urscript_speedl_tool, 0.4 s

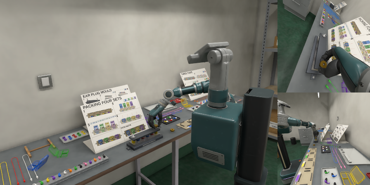R 87 584 1231, 0 100 -1, -94 0 -35, 20, tips 17 29 124, 24 62 126, 6 66 126, -10 42 56, -22 42 51. Base. Camera 668, -1 27 96, 100 5 0

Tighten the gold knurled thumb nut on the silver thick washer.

speedl(in_tool([0.000, 0.001, 0.003, 0.01, 0.01, 1.33]), a=5)
rq_move(243)
set_thumb([0.000, 0.000, 0.000])
set_index([0.000, 0.000, 0.000])
set_middle([0.000, 0.000, 0.000])
set_ring([0.000, 0.000, 0.000])
set_little([0.000, 0.000, 0.000])
set_base([0.000, 0.000, 0.002])
